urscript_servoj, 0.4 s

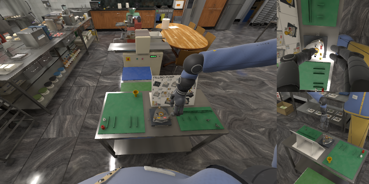R joints 109 53 -119 137 -72 -2 -9, 517 -269 211, 0 0 -100, -100 -1 0, 45, tips 0 -35 176, 15 33 178, -15 33 178. Torso joints 872. Base. Camera 136 -10 808, 68 -2 -73, -3 -100 0
servoj([1.9074, 0.9171, -2.0767, 2.3992, -1.2637, -0.0381, -0.1544])
rq_move(179)
set_thumb([0.000, -0.035, 0.176])
set_index([0.015, 0.033, 0.178])
set_middle([-0.015, 0.033, 0.178])
set_torso([0.872])
set_base([0.000, 0.000, 0.0000])

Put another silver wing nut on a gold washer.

servoj([1.9317, 1.0168, -2.0815, 2.4046, -1.2962, -0.0245, -0.2526])
rq_move(185)
set_thumb([0.000, -0.033, 0.176])
set_index([0.015, 0.032, 0.178])
set_middle([-0.015, 0.032, 0.178])
set_base([0.000, 0.000, -0.0005])
